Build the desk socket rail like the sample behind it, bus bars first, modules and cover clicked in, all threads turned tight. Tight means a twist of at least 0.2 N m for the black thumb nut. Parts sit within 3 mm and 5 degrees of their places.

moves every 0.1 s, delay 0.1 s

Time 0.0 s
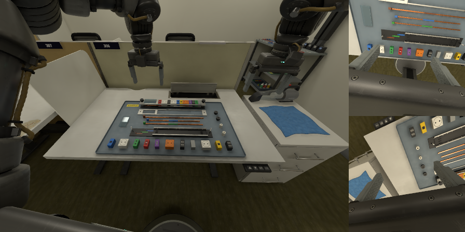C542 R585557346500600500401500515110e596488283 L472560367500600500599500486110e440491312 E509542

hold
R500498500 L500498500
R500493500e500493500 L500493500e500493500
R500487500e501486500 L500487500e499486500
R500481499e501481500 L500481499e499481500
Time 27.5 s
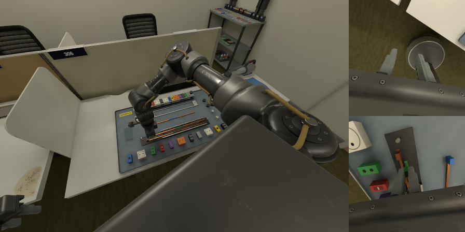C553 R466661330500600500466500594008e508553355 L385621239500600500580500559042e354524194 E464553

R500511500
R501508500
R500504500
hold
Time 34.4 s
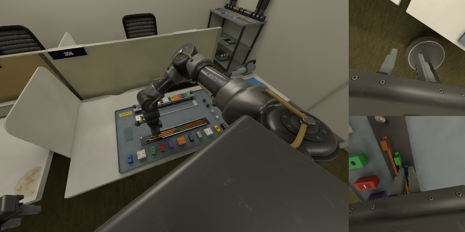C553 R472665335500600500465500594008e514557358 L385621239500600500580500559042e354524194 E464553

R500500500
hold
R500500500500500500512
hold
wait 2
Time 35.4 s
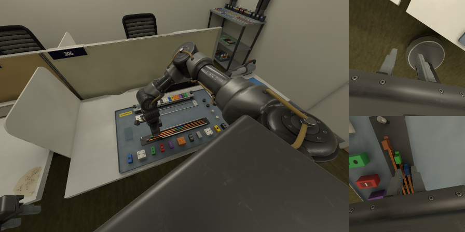C553 R472662335500600500465500594027e515556358 L385621239500600500580500559042e354524194 E464553

R511474477500502500500e500480501
R518485465500503500500
R522496456500504500500
R520508460500503500500
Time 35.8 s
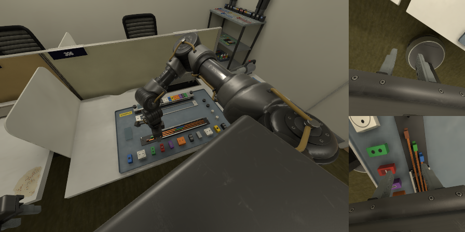C553 R478653324500600500469500595060e515549359 L385621239500600500580500559042e354524194 E464553

R514514471500502499500
R507511485
R502504495
hold
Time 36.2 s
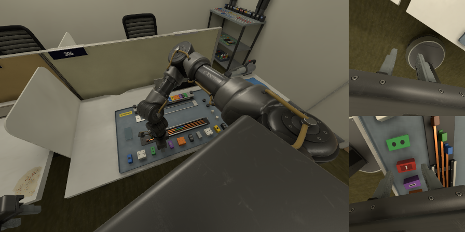C553 R483657313500600500471500596060e511555356 L385621239500600500580500559042e354524194 E464553

hold
R501511500
R501520500500501501500
R501520500
R500514500
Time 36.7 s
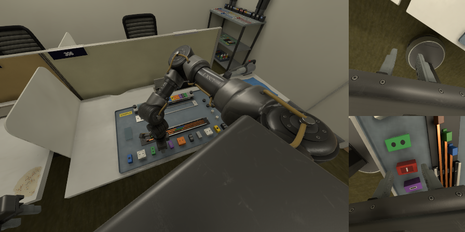C553 R483662313500600500472500596060e511559356 L385621239500600500580500559042e354524194 E464553

R500507500
hold
R500500500
R500500500500500500460
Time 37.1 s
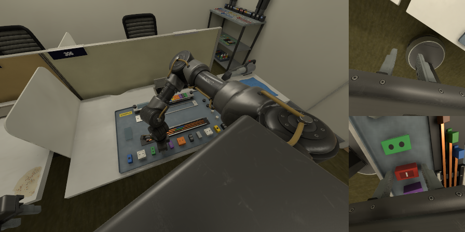C553 R483666313500600500472500596060e512562356 L385621239500600500580500559042e354524194 E464553

R500500500499500500460
R500500500500500500460
R501500500500500500460
R501498500500500500490
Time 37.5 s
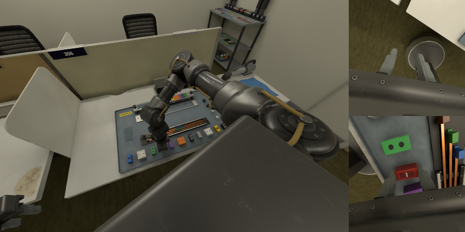C553 R483666313500600500472500596044e512562356 L385621239500600500580500559042e354524194 E464553

R500488500500500500490e497488500
R499477502500500500490e497477501
R500470511500499500500
R501468523500498500500
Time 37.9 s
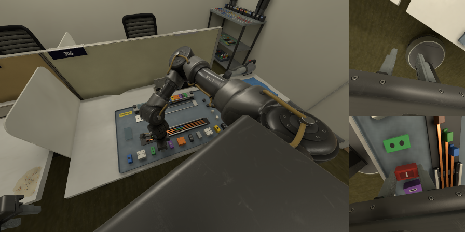C553 R483661314499600500472500596044e511557356 L385621239500600500580500559042e354524194 E464553

R501479537500497499500
R501491547500496499500
R501502542500496500500
R501508531
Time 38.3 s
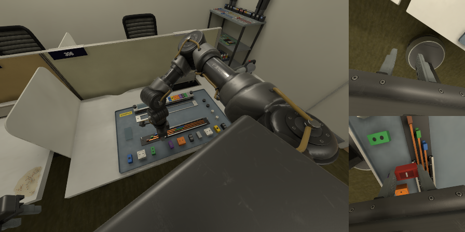C553 R483652326500600500469500595044e521548361 L385621239500600500580500559042e354525194 E464553

R500507516500499500500
hold
hold
hold
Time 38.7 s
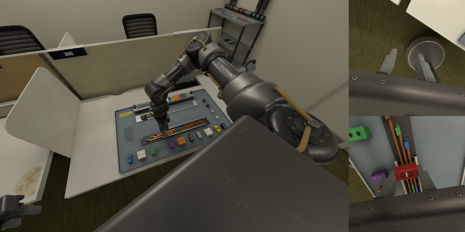C553 R483654337500600500466500594044e526548362 L385621239500600500580500559042e354525194 E464553

R500508500
R500516500
R499516499
R498513499
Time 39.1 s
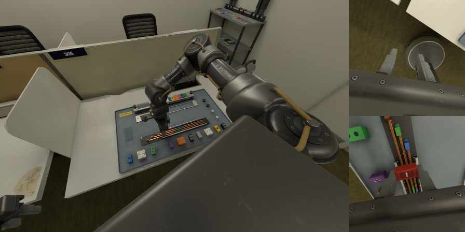C553 R483657337500600500466500594044e525551362 L385621239500600500580500559042e354525194 E464553

R499509499
R500507500
R501507500
R501509500
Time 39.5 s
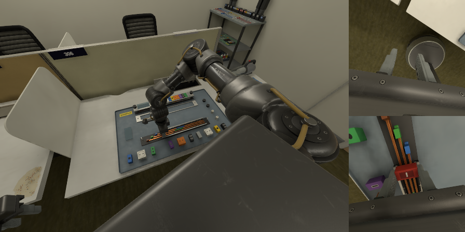C553 R482662336500600500466500594044e524555361 L385621239500600500580500559042e354525194 E464553

R501512500
R501515500500500500500
R501515500
R501514500
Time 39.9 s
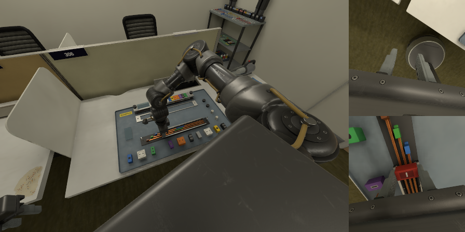C553 R482662337500600500466500594044e524556362 L385621239500600500580500559042e353525195 E464553

R501509500
R501503500
R501500500e499498500
R501498500e498494500
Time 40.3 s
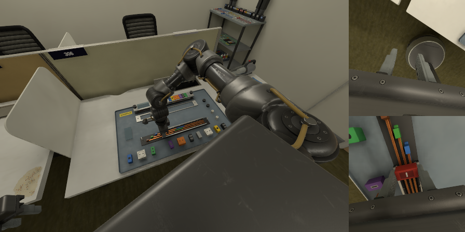C553 R483662336500600500466500594044e525555361 L385621239500600500580500559042e354525194 E464553

Re499497500
hold
R500498500
hold
R500498500500500500512
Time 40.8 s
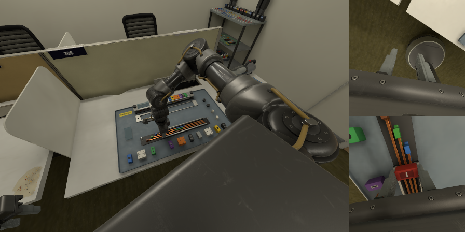C553 R483662336500600500466500594044e524554361 L385620239500600500580500559042e354524194 E464553

hold
hold
hold
R500498500
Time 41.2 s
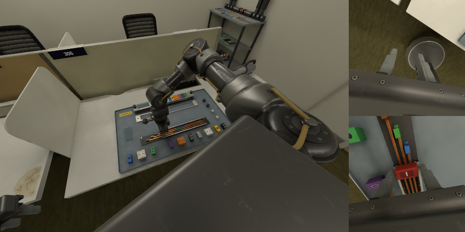C553 R483661336500600500466500594056e524554362 L385620239500600500580500559042e354524194 E464553

R500488500
R499479498500500500504
R494481491
R486488483
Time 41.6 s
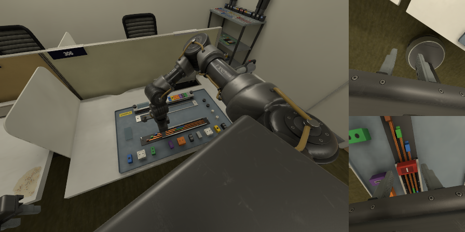C553 R482655336500600500466500594060e525550362 L385620239500600500580500559042e354524194 E464553

R477494473500499499500
R470498466
R467500462500499500500e455502480
R467500461
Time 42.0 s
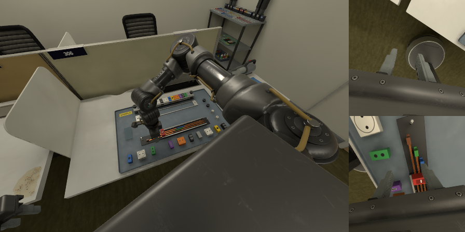C553 R471653323500600500465500594060e513549357 L385620239500600500580500559042e354524194 E464553

R468501461
R469503463
R474508470
R481513478500499500500
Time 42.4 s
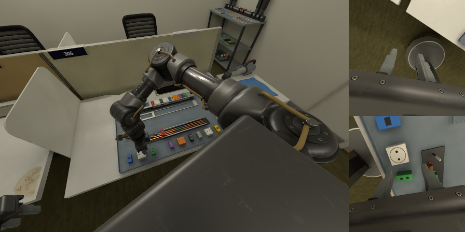C553 R458654307500600500464500593060e494552347 L385620239500600500580500559042e354524194 E464553

R490510488
hold
hold
hold
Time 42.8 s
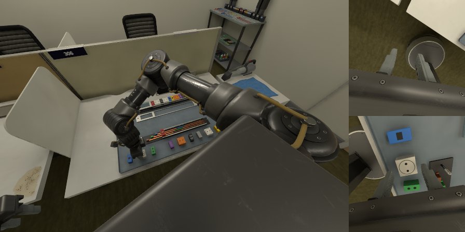C553 R454657303500600500464500593060e488555341 L385621239500600500580500559042e354524194 E464553

hold
hold
R500511500
R500521500
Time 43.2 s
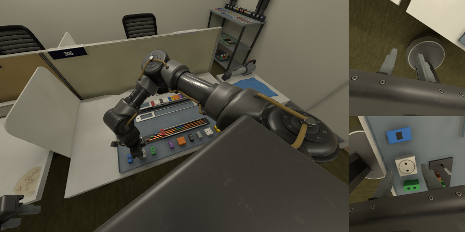C553 R454658303500600500464500593060e488555342 L385621239500600500580500559042e354524194 E464553

R501520500
R500514500
R500507500
hold
